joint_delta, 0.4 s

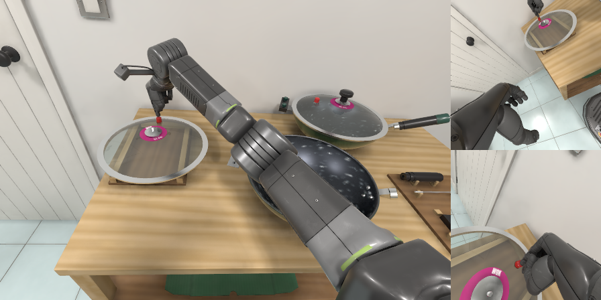R joints 88 12 -43 44 37 -76 18, 751 -184 98, 0 0 -100, 100 0 0, 0, tips 21 44 80, 17 48 125, 7 43 75, -10 40 66, -22 39 59. L joints 96 55 -52 114 90 -107 36, 422 240 202, -25 9 -96, -91 33 26, 67, tips 15 -6 124, 21 -88 126, 4 -87 125, -12 -88 122, -27 -87 110. Torso joints 206. Base. Head -30 33. Camera 137 -43 461, 65 -42 -64, -50 -87 7

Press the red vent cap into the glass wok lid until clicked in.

R495501500501499504500500t501500500i500500500m500500500r500500501l500500500 L500500500500500500500499t500499500i500499500m500500500l499497498 B500500500
